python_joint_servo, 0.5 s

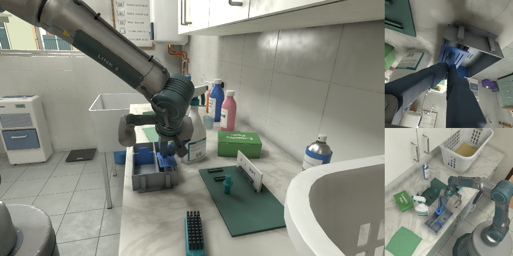R joints -17 14 114 42 63 -118, 413 273 94, -22 55 -80, -93 -37 0, 4. Torso joints 83. Base. Camera 561 -306 395, -11 93 -35, 99 13 2
arm.servo_j([-0.300, 0.242, 1.990, 0.730, 1.096, -2.062])
arm.gripper.move(0.004)
torso.move(0.083)
base.move(0.000, 0.000, 0.000)

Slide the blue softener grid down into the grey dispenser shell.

arm.servo_j([-0.300, 0.249, 2.002, 0.736, 1.081, -2.074])
arm.gripper.move(0.000)
